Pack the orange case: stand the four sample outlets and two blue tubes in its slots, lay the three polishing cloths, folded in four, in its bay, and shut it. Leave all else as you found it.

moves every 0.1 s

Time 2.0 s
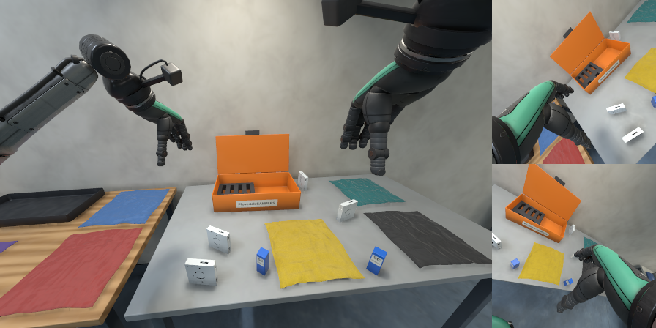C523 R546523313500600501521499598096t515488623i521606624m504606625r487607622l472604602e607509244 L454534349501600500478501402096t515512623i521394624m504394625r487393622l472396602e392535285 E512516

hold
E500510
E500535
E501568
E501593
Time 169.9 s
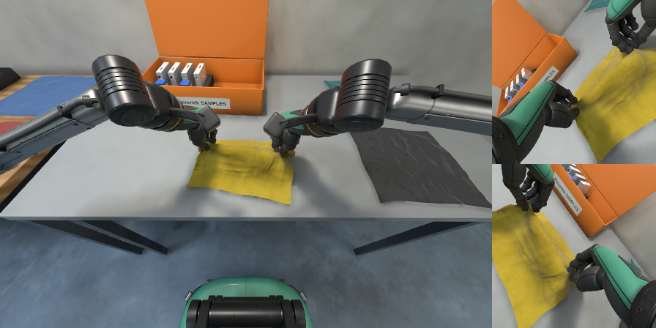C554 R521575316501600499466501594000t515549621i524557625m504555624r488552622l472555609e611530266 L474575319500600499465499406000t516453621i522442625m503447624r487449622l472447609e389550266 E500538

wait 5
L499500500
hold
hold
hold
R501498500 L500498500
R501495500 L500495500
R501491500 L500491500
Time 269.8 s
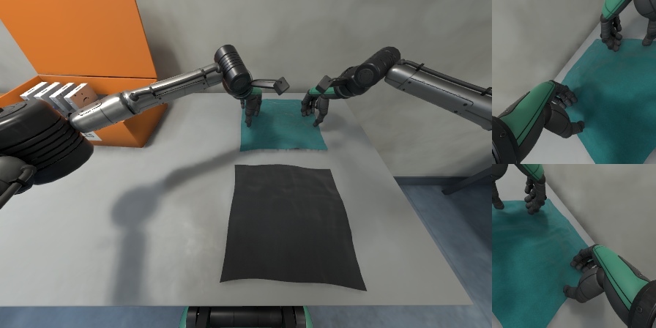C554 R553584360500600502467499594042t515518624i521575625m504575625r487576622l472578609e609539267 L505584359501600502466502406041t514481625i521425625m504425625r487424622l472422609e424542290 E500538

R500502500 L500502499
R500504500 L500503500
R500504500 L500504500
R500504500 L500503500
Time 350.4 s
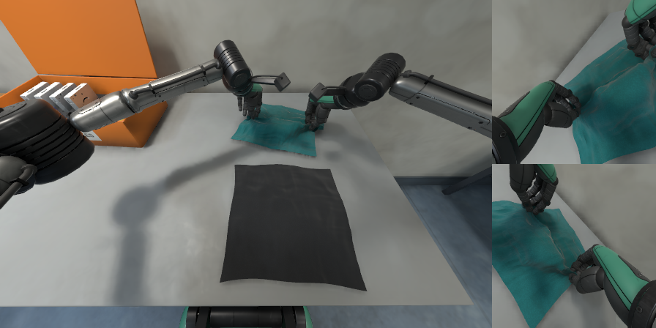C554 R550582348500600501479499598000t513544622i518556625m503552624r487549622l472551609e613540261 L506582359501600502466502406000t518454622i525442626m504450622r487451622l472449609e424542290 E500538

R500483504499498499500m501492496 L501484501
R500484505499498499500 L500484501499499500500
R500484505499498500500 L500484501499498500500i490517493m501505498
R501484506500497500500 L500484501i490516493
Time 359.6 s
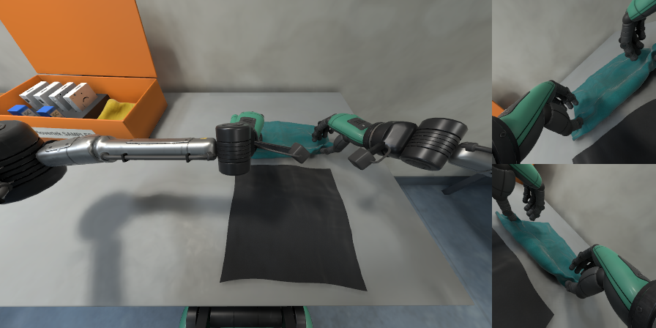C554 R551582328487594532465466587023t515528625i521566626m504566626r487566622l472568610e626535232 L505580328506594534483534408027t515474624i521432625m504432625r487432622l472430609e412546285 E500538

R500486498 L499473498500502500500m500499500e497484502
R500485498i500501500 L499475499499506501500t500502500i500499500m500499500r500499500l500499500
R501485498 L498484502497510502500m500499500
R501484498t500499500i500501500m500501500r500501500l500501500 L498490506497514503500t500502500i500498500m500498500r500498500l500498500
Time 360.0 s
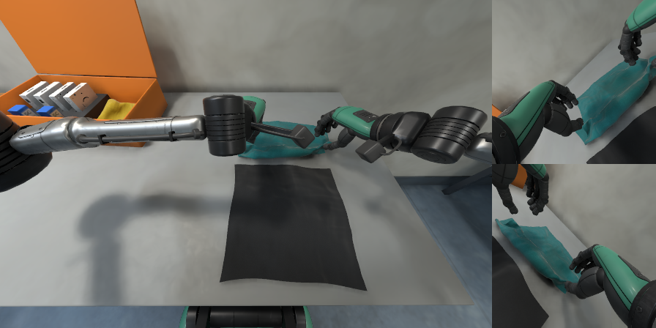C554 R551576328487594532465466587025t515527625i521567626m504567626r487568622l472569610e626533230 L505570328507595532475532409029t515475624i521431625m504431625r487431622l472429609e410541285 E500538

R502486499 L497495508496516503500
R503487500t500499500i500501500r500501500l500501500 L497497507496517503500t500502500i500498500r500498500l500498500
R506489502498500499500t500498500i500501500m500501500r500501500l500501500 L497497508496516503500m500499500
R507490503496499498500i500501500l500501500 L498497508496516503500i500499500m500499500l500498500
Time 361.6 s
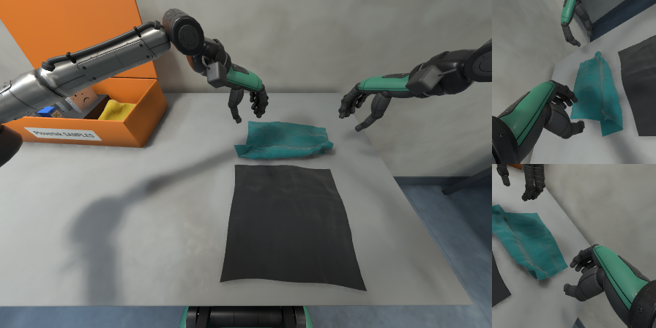C554 R568566335497600507459492591037t515521625i521573626m504573626r487574622l472576610e624534239 L502567339504600505407506463042t515481624i521425625m504424625r487425622l472422609e408534284 E500538

R513497507495499497500l500501500e498497508 L498498507497515503500t500501500
R511498506496500498500t500499500e498497507 L499498505497512502500
R508497504497500499500i500501500 L499498503498509502500
R504499502498500499500 L499499502498506502500
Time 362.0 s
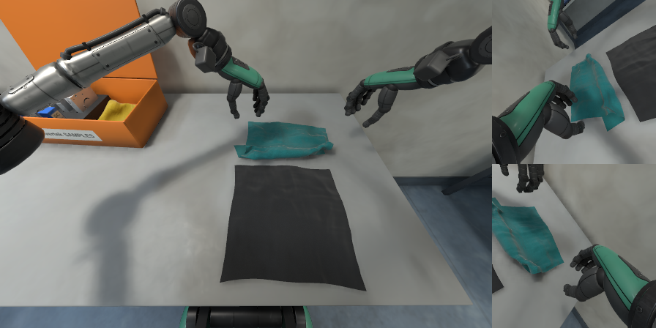C554 R573565337500600502458498591039t515520625i521574626m504574626r487574622l472576610e624533242 L501566341502600501402502479043t515482624i521424625m504424625r487423622l472422609e413534287 E500538

R502499501
L500499501500501500500
hold
hold
hold
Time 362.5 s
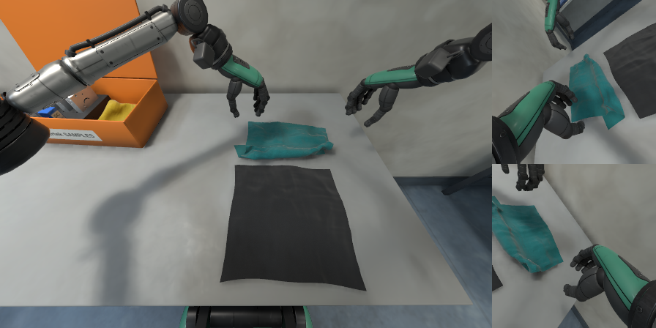C554 R573565338500600500458500591039t515520625i521574626m504574626r487574622l472576610e623533243 L501566342500600500401500483043t515482624i521424625m504424625r487423622l472422609e414534288 E500538

R499500501t500501500i500498500m500499500r500499500l500499500 L500501500500498500500
R498501501500501500500i500499500 L500501501500496500500
R496502502500503500500 L501502502500493500500
R495503503500504500500t500499500m500501500r500501500l500501500 L502502503500490500500t500501500l500499500
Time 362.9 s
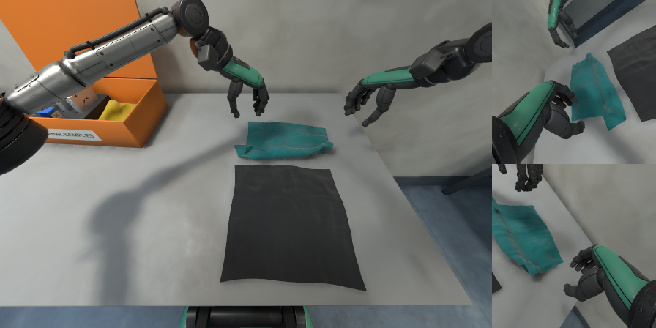C554 R572566338500600500460500592037t515521625i521573626m504573626r487573622l472576610e623533243 L501567342501600500403500476043t515482624i521424625m504424625r487423622l472422609e414534288 E500538

R493504504500505500500 L502504503501487500500
R492504504500506500500i500501500 L502504503501485500500i500499500m500499500e495495498
R491505504500506500500 L502504504500484500500e496494499
R491504504501506500500t500499500i500502500m500501500r500501500l500501500 L503504504500484499500t500501500i500499500r500499500l500499500e497495499
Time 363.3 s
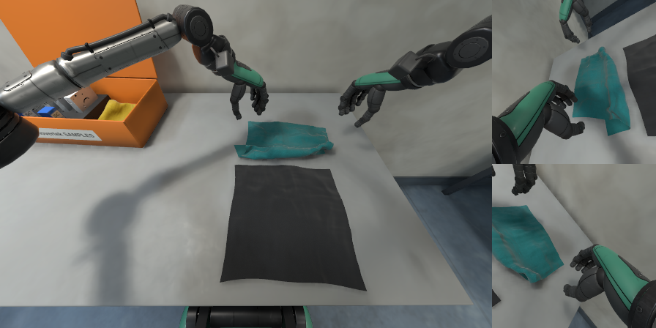C554 R569568340500600500468500595040t515520625i521574626m504574626r487575622l472577610e622534246 L502568344500600500410500456045t515483624i521423625m504423625r487423622l472421609e412532287 E500538

R491505505501506500500 L503505504501484499500
R492504505501506500500t500498500r500501500l500501500 L503503504501484500500i500499500m500499500
R492505504500506500500m500501500r500501500l500501500 L503504503500484500500
R492505504500506500500i500501500r500501500l500501500 L503505504500484500500l500499500
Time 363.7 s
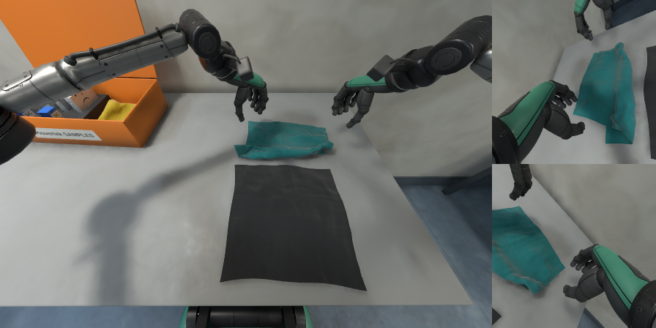C554 R566570342500600501476499597042t515518625i521575626m504575626r487576622l472578610e621535249 L504570346501600500422501437046t515483624i521423625m504422625r487422622l472420609e412532287 E500538

R492505505500506500500t500499500m500501500r500502500l500502500 L503505504501484500500
R492505505500506500500 L503505504501484500500t500501500i500499500r500499500
R492505504500506500500t500499500i500501500m500502500 L503504503501484500500
R493506503501506500500t500498500 L503504504500484500500m500499500l500499500
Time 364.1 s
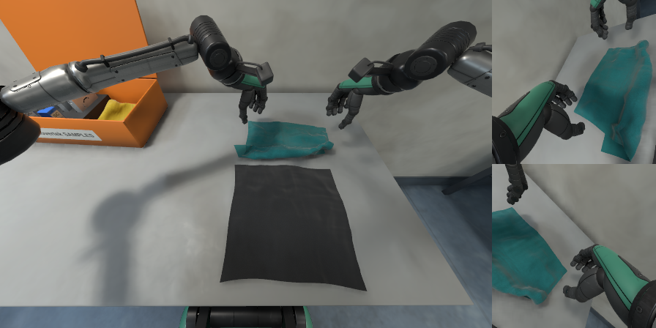C554 R563572344500600501483499599044t515517625i521576626m504577626r487577622l472579610e619537252 L505572347501600501436501423047t514484624i521422625m504422625r487422622l472420609e414531288 E500538

R493507503501506500500i500501500r501501500l500501500 L503504504500484500500e509495504
R494509502500505500500 L503504504500484500500t501501500r501499500
R495510501500504500500r500501500 L503504504501484500500
R496512501 L503505504501484500500t500501500i500499500m500499500r500499500
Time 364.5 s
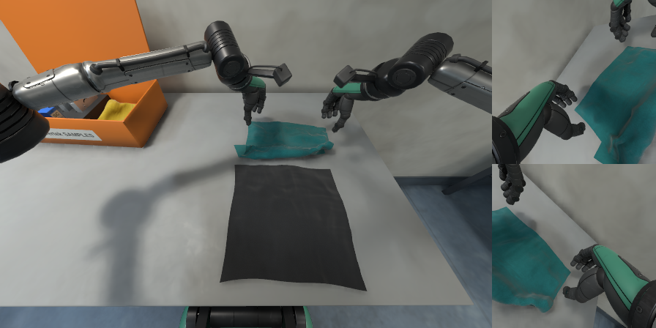C554 R561575345500600501490499600047t514516625i521577626m504578626r488578622l472580610e618538254 L506574349501600501455501411048t515485624i521422625m504421625r488421622l472419609e417530289 E500538

R497513500500501500500 L503507504501484500500t500501500
R498514499500501500500 L503511503500485500500
R499512499500502499500 L503516502500488501500
R499511499 L502518502500492501500
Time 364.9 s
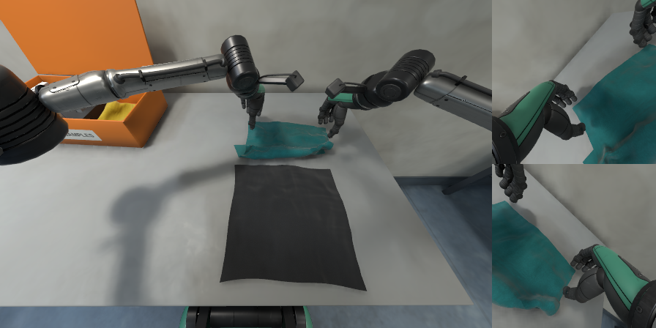C554 R560581345500600501493499600047t514516625i521577626m504578626r487578622l472580610e617540255 L507580350500600501476501403050t515485624i521421625m504421625r487421622l472419609e422531291 E500538

R499507500500501500500 L501515501500496500500
R499505499 L500512501500498500500
hold
R500501499
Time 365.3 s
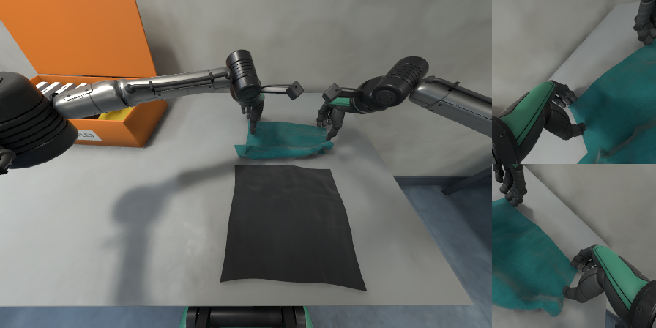C554 R559583345500600501493499600047t514516625i521577626m504578626r487578622l472580610e617541255 L508584351500600501478501402050t515485624i521421625m504421625r487421622l472419609e424534291 E500538

L500499500
R500500500
hold
R498502499 L501502499
R496506498 L502506498
R495508497 L503508498
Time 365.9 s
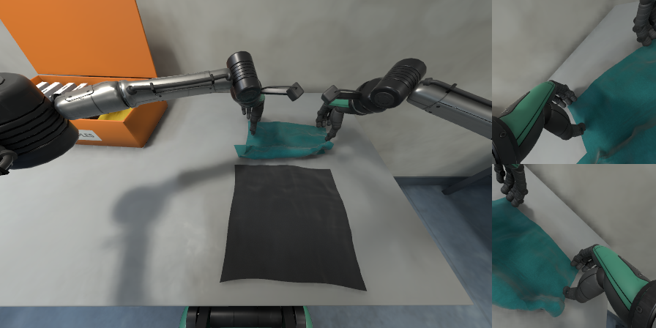C554 R559584345500600501493499600047t514516625i521577626m504578626r487578622l472580610e617541255 L508585351500600501478501402050t515485624i521421625m504421625r487421622l472419609e424534291 E500538

R497507498 L502506499
R498504499 L501504499
R500504500 L500503499
R500504500 L500504500
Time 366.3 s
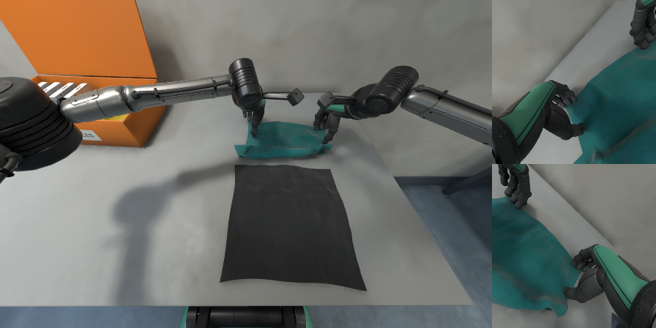C554 R558587344500600501493499600047t514516625i521577626m504578626r487578622l472580610e617542255 L509587350500600501478501402050t515485624i521421625m504421625r487421622l472419609e424535291 E500538

R500504500 L499504500
R500505499i500501500m500501500 L499505500500499500500
hold
Rt501500499m501501499
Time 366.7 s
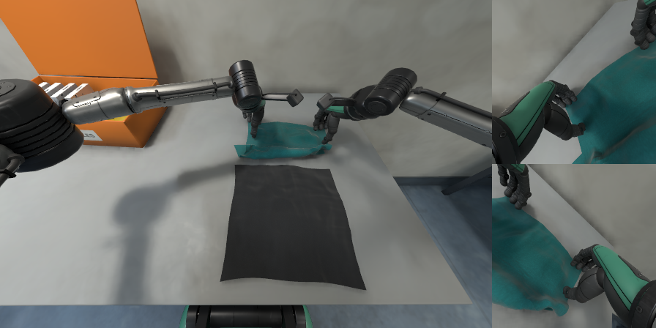C553 R558587345500600502493498600047t515516624i521578625m504578625r487578622l472580610e617542255 L509587351501600501479501402050t515485624i521421625m504420625r487421622l472419609e424536292 E500538

Ri500501499
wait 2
Rt501499501m499499501
Ri500500501
Rt501504500i500499500m500500501r500496500l501497500 Lt501501501
Rt501511499i500495500m500498500r500495500l501495500 Lt500498501i500503500m500503500r500503500l500502500
Rt502520497i500490499m500496499 Lt501493500i500504500m500502500r500505500l500505500
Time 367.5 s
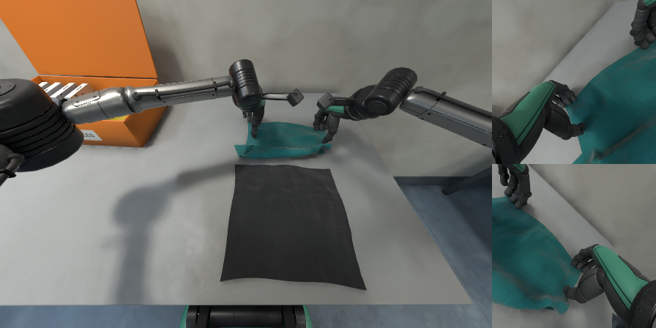C553 R558587345500600502493498600043t515519624i521577625m504578625r487575622l473577610e617542255 L509587351501600501479501402049t515485624i521421625m504421625r487421622l472419609e424536292 E500538

Rt502521496i500488499m500494499r500497500l500497500 Lt502479496i500511499m500505499r500505500l500505500
Rt501511497i500492499m500495499r500496500l500496500 L500504501t503466491i499517497m500509498r500504500l500504500
R501504500t500502500m500496500r500495500l500495500 Lt503469491i499516497m500510498r500505500l500504500
R501504500t499494502i500500501m500499501r500498500l500498500 L499503500t501487496m500508499r500507500l500507500
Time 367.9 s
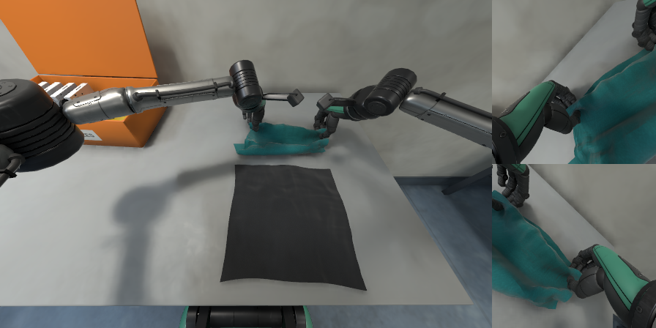C554 R558587344500600502493498600017t517537621i521567624m504571624r487570622l473572610e617542255 L509588350501600501479501402007t517455618i521437623m504431623r487427622l472425609e425536291 E500538

Rt499488503i500505501m500502501r500502500l500503500 L499503499t499503502i500502500r500508500l500508500
Rt499485502i500507501m500504501r500505500l500505500 Lt498509505i500500501m500502501r500507500l500508500
Rt499487502i500508501m500504501 L499504500t498510504i500499501r500505500
Rt499489501i500507501m500503501 Lt499508503i500498501r500504500l500504500
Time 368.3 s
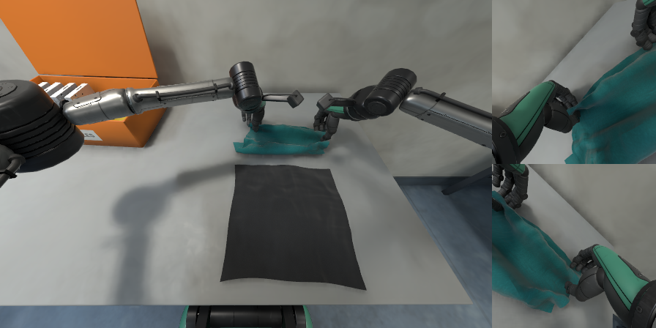C553 R558587345500600502493498600033t515524623i521572625m504573625r487574622l473576610e617542255 L509588351501600502479502402009t516461621i521439623m504435624r487436622l472435609e424536291 E500538

Rt500491501m500503501 Lt500506502i500498501m500500501
Rt500493501i500504501 L499505500t500505502i500497502
Rt500499501i500500501m500499501r500499500l500499500 Lt500505502
Rt501511499i500495500m500497500r500495500l500495500 Lt500507502i500495502m500498501r500498500l500498500
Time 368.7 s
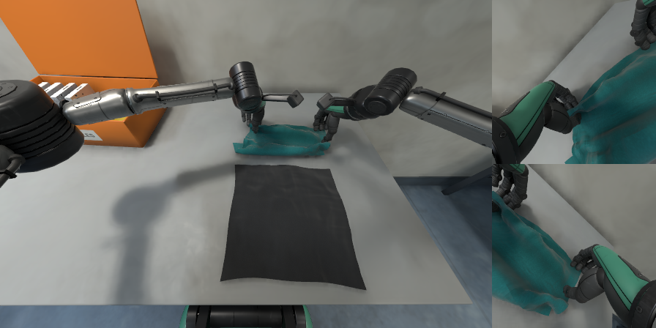C553 R558587345500600502493498600042t515518624i521575626m504575625r487574622l473576610e617542255 L509588351501600502479502402013t516465623i520439624m504435624r487439622l472437609e424536292 E500538

Rt502525494i500488497m500494498 Lt499511502i501491501m500495501r500492500l500492500
Rt503534489i499482495m500490497r500495500l500496499 L499505501t499513502i501489501m500493501r500490500l500490500
Rt502519494i499488497m500493498r500496500l500496499 Lt500513502i500490501m500494501r500491500l501491500
Rt500501501i500497501m500497501r500495500l500495500 Lt500513501i500493500m500495500
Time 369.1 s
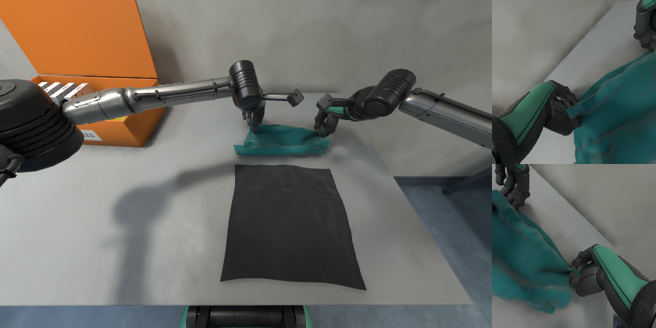C554 R558587345500600502493498600003t517546617i521561622m504566623r487569622l473571609e617542255 L509587351501600502479502402025t515470623i521431625m504430625r487430622l472428609e424536291 E500538

R501503500t499491505i500501502r500495500l500495500 L498505499t500512501i500495500m500496500l500498500
R501504500t499490505i500502502r500496500l500496500 Lt500512501
Rt499493503m500499501r500496500l500496500 L499504500t500510501i500498501
Rt499495501r500497500l500497500 Lt500504501i500498501r500502500l500501500
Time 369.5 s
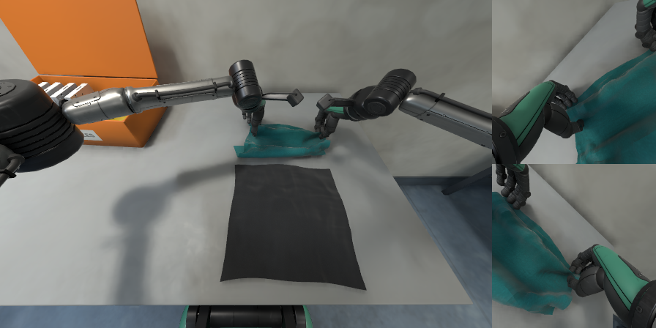C553 R558587345500600502493498600009t516538622i520560624m504564624r487562622l472564609e617542255 L509587351501600501479501402039t515479624i521425625m504426625r487427622l472425610e424536292 E500538

Rt499496501i500503501r500497500l500497500 Lt501491499i499504500m500502500r500504500l500504500
Rt499496501m500500501 L499505500t502478496i499509498m500505499
Rt500496501i500504501 Lt503469491i499515497m500508498
Rt500494501i500505501m500502501r500502500l500503500 Lt502472490i500516496m500509498r500502500l500502500
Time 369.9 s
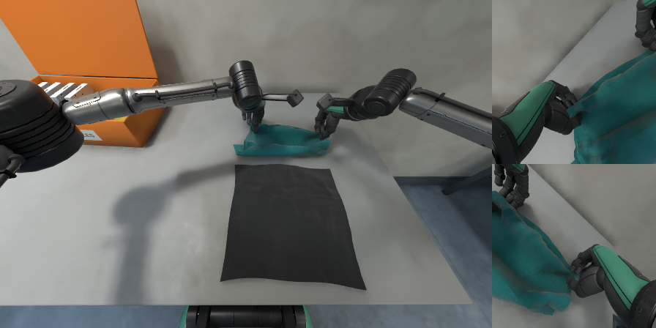C553 R558587345500600502493498600011t515536622i520560624m504563624r487560622l472561609e617542255 L509588351501600501479501402021t516466622i521431624m504429624r487431622l472429610e424536291 E500538

Rt500491502i501508501m500505501r500508500l500508500 Lt501488496i500509498r500504500l500504500
Rt500489502i500509501m500507501r500510500l500510500 L500503500t499503502i500502500m500503500r500505500l500505500
Rt499490501i500508501m500507501r500508500l500508500 L500504500t499507504i500501501m500501501r500505500l500505500
Rt499490501i500506501m500505501 Lt498509504i500499501m500500501l500504500
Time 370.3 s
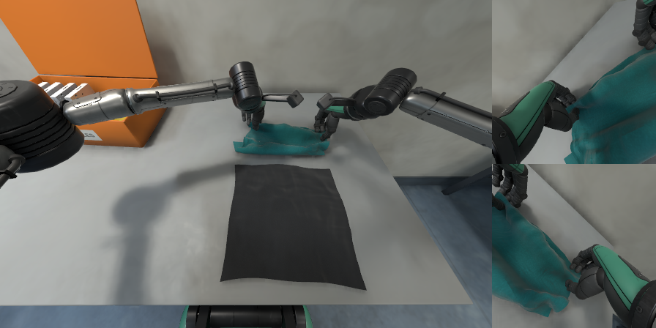C553 R558587345500600502493498600025t515529623i521568625m504569625r487569622l472571609e617542255 L509588351501600502479502402003t517455619i521439623m504436623r487436622l472434610e424536291 E500538

R501505499t499491501i500505501m500504501 L499505500t499508503r500503500
Rt500492501i501504501 Lt499506502i500498501r500503500l500502500
Rt500498501i500500501m500499501r500499500l500498500 Lt500504501i500497501m500499501
Rt501511498i500495499m500497499r500495500l500495500 Lt500506502i500496502m500498501r500499500l500499500
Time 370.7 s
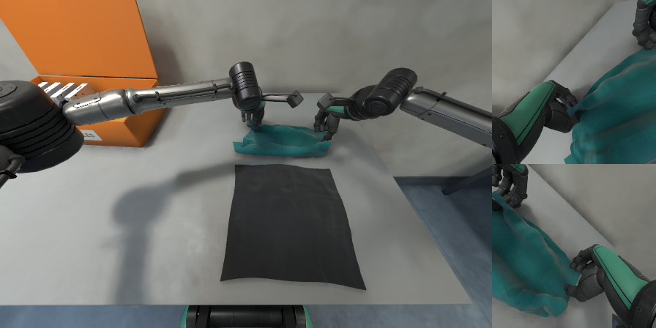C553 R558587345500600502493498600034t515522624i521570625m504571625r487570622l472572609e617542255 L509588351501600502479502402009t516461622i521439623m504436624r487439622l472437610e424536292 E500538

Rt502525493i500489497m500494498 Lt499510502i500495501m500497501r500494500l500495500
Rt504534488i500484495m500491497l500496500 Lt499512502i500493501m500495501r500492500l500493500
Rt502521492i500489497r500498500 L499505500t499512502i501493501
Rt500504500i500496500m500497501r500497500l500497500 L499505500t500512502m500496501
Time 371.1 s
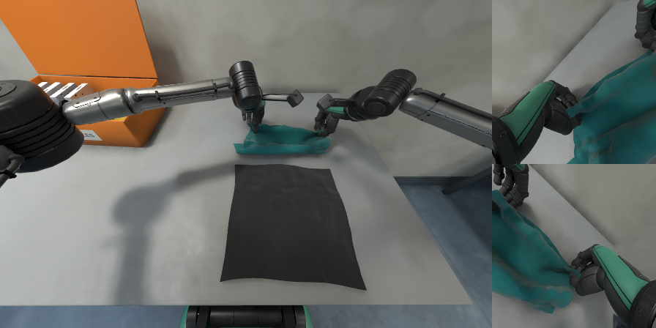C554 R558587344500600502493498600000t517546618i521560623m504563623r487565622l472567609e617542255 L509588351501600502479502402020t515468623i521434624m504433625r487432622l472431610e424536291 E500538

R500504500t499497502i500499500m500500501r500496500l500496500 L499505500t500511502i500496501
Rt499494503i500500501m500500501r500496500l500496500 Lt500511502i500497501m500498501
Rt499494503m500500501r500497500l500497500 L499505500t500504502i500500501m500501501r500502500l500501500
Rt500493502i500502501m500501501r500499500l501500500 L499505500t501496500i500502500m500501500r500504500l500504500
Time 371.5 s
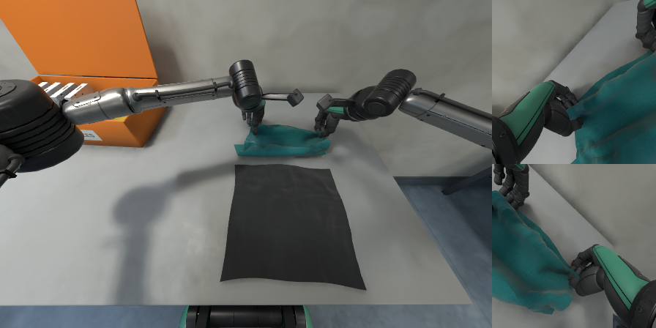C553 R558587345500600502493498600004t516541621i521559623m504562623r487561622l472562609e617542255 L509587351501600501479501402028t515474624i521431625m504431626r487432622l472430610e424536292 E500538

R500505500t499490503i500505502m500503502r500504500l500504500 Lt502481495i499510498m500506498r500504500
Rt499488503i500507502m500505502r500506500l500506500 Lt503469489i499516495m500509497r500504500l500504500
Rt499489503i500508502l500505500 L499504501t502478492i499512497l500503500
Rt500489502i500507502m500505501r500503500 Lt500495499i500504500m500503500r500504500l500504500
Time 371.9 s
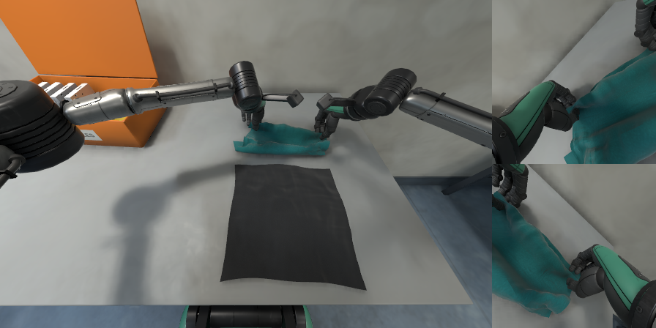C554 R558587345500600502493498600016t515533623i521563625m504564625r487566622l472568609e617542255 L509588351501600501479501402000t517454619i520440623m504439623r487437622l472435610e424536291 E500538

Rt500490501i500506501 L500503500t500501501i500502500
R501506499t500491501i500505501m500503501 L500504501t499504502i500501500m500500501r500504500l500503500
Rt500493501i500505501 Lt499505502i500500501l500503500
R501505500t500494501 L499505500t499506502i500498501
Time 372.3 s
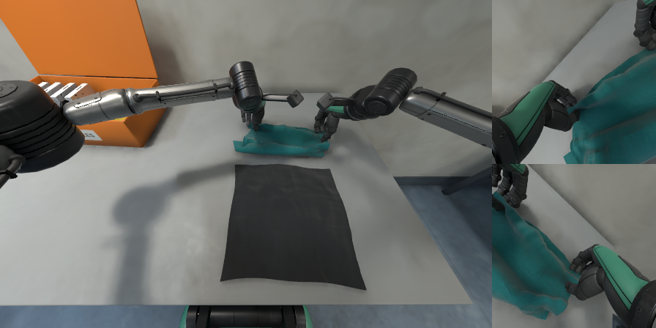C553 R558587345500600502493498600026t515526624i521566625m504567625r487567622l473568609e617542255 L509588351501600502479502402003t516458621i520442624m504440624r487441622l472439610e425536292 E500538

Rt501503500i500499500m500499500r500496500l500496500 Lm500499501r500501500
Rt501512498i500495499m500497499r500495500l500495500 L499505500t500504502r500501500
Rt502519495i500491497m500495498 Lt500504502i500497501
Ri500492498r500497500
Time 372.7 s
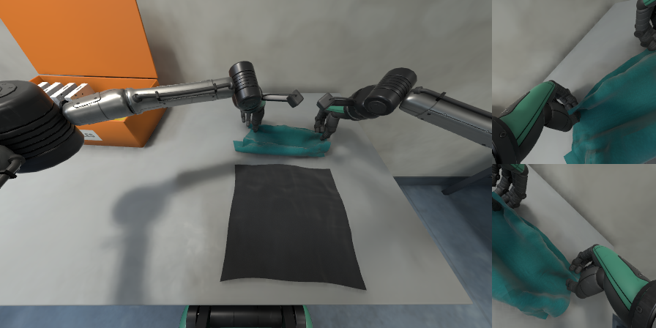C553 R558587345500600502493498600018t515532623i521564625m504566625r487563622l472564609e617542255 L509588351501600502479502402006t515461623i520441624m504439624r487442622l472440610e424536291 E500538

Rt501510497i500494499m500497500l500498500 Ll500501500
Rt500508497i500495499m500497500r500498500 L499505500t500506501m500499501r500499500l500499500
R501504500t500504499r500498500l500498500 Lt500508501i500497501m500497501r500495500l500495500
R501505500t500500501i500498500r500497500l500498500 Lt500509502i500496501m500496501r500493500l500493500
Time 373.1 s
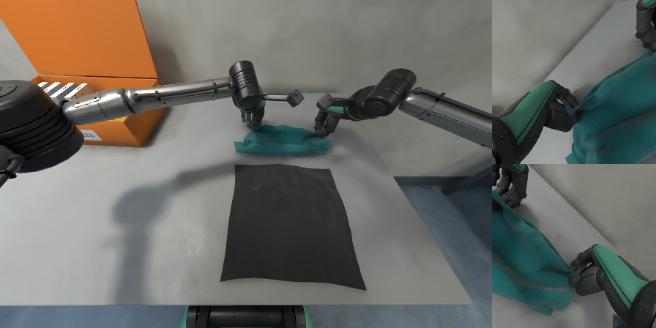C554 R558587345500600502493498600001t517544620i521558623m504561624r487560622l472562609e617542255 L509588351501600502479502402007t515462623i521440624m504439625r487442622l472440610e424536291 E500538

Rt499497502i500499501m500500501l500498500 Lt500508502
Rt499495502i500501501l500498500 L499505500t500508502i501496501m500497501
Rr500499500 Lt500505501i500499501m500500501r500501500l500501500
R501506499t499496502i500502501r500501500l500501500 L499505500i500500501m500501500
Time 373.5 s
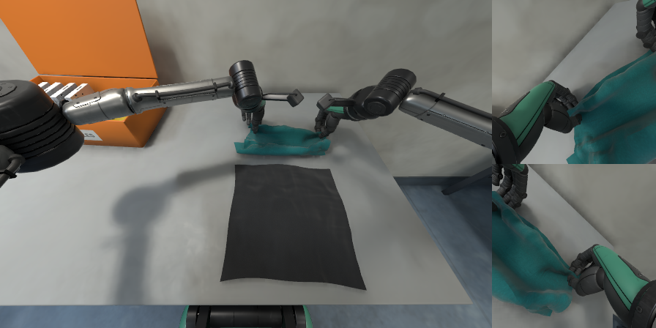C553 R558587345500600502493498600004t516540622i521557624m504560624r487558622l472560609e617542255 L509587351501600502479502402015t515467624i521437625m504436625r487436622l472434610e424536292 E500538

Rt499494502i500503501m500500501r500503500l500503500 Lt500501501i500501500m500503500r500504500l500503500
Rt500501500i500501500r500499500l500499500 L499505500t500495499i500503499m500502499r500506500l500506500
Rt501509497i500496499m500498500 Lt502482494i500510497m500505498
R501505500t501513495i500494498m500497499 Lt503471487i499516494m500508496
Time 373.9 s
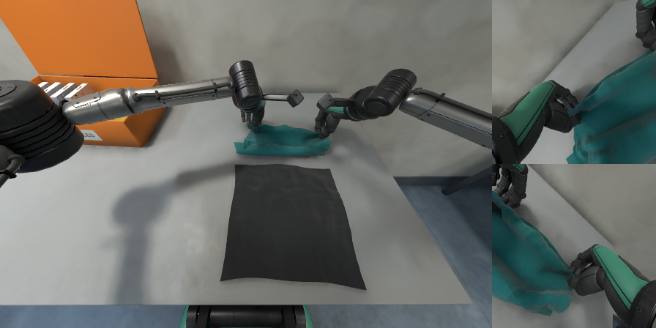C553 R558587345500600502493498600003t516540622i521557624m504559624r487558622l472560609e617542255 L509588350501600501479501402006t516461622i521441624m504440624r487442622l472440610e424536292 E500538

Rt501514495i499493498m500497499 Lt503474488i499514495
Rt503522490i499488496m500495498r500499500l500499500 Lt503478489m500505498r500501500l500501500
Rt503524488i499487495m500494498 Lt503477489i499514495m501505499r500502500l500502500
R501505500t503525487i499485494m500493497r500498500l500498500 L499504501t503477488
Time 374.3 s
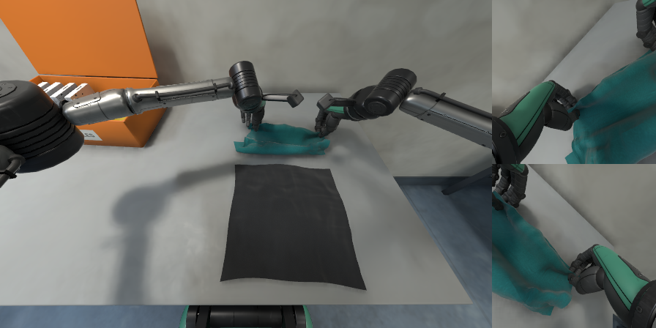C553 R558587345500600502493498600000t516543622i521557624m504558624r487556622l472558609e617542255 L509588350501600502479502402000t516456621i520442624m504444623r487444622l472442610e424536291 E500538

R501506500 Lt503476488i500516494m501506498r500503500l501502500
Rt504525487i500484494 L499505501m500507497l501502500
Rm501493498r500499499l500499500 Lt503475487i499517493
R501505500t504526486 Lr500501499l500502500
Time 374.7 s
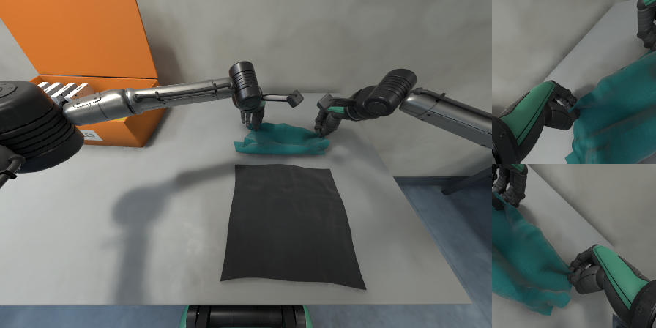C553 R558587345500600502493498600000t517543622i522557624m504558624r487555622l472557609e617542255 L509588351501600502479502402000t517456621i522442624m504444624r487446622l473444610e424536292 E500538

Ri498483493m501492497r500499500l500499500
Rr500499500 Lr500501500
Rl500499500
hold
Rt503527486
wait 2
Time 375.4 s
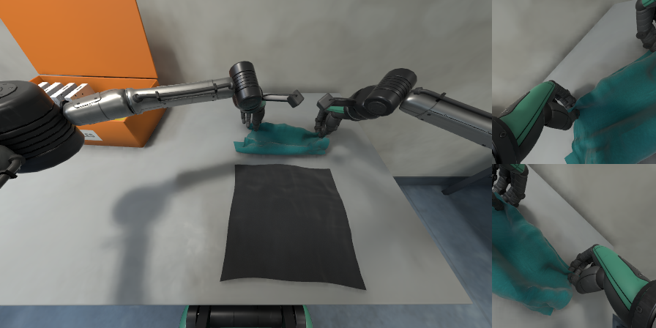C553 R558587345500600502493498600000t517544622i522557625m505557624r487553621l472555609e617542255 L509588351501600502479502402000t515456621i520442624m504444624r487447622l473445610e424536292 E500538

R500503501i498482493m500492497r500499500 L498503501
R500500501l500499500 L498500502
R500495503499499500500 L498494502
R500488503t504528485i499481492m500492496r500499500 L498488502
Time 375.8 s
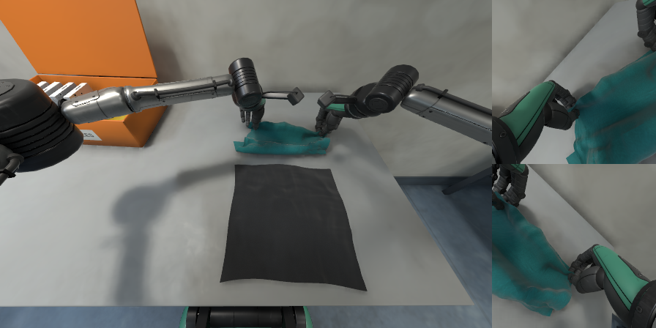C554 R558586345500600501493499600000t516544622i520557625m504556624r487552621l472554609e617542255 L509586350500600501479501402000t515455621i519442625m504444624r487447622l473445610e424536291 E500538

R500481504499499500500l501499500 L499481502
R500478504499498499500 L498478501
R500477505 L499477502499500501500
R500478505 L499478502
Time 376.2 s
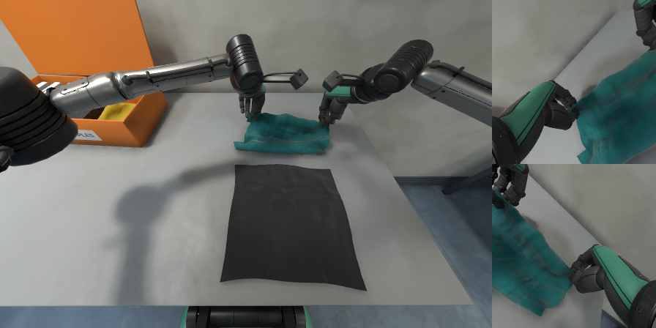C554 R558577347500600500491500600000t515544622i518558625m503555624r487552621l473553609e616540257 L508578351500600500479500402000t515455621i519442625m504444624r487447622l473445610e424533291 E500538

R499478505499499500500 L499478502
R499478505499498500500 L498477502e500487500
R499478505 L498477503499500500500
R499478505500498500500 L498478503
